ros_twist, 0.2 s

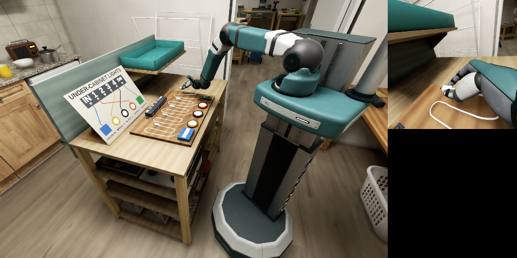R 47 -744 70, 49 -64 -58, -76 -65 7, 2, tips 16 34 124, 16 57 126, 7 45 65. Base. Camera 696 269 644, -46 -63 -62, -80 60 -2

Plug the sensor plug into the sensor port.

twist: {linear: {x: 0.053, y: 0.012, z: 0.059}, angular: {x: 0.15, y: 0.58, z: 0.35}}
gripper: {position: 0.000}
thumb: {thumb_x: 0.000, thumb_y: 0.000, thumb_z: 0.000}
index: {index_x: 0.000, index_y: 0.000, index_z: 0.000}
middle: {middle_x: 0.000, middle_y: 0.000, middle_z: 0.000}
cmd_vel: {linear: {x: 0.000, y: 0.000}, angular: {z: 0.00}}
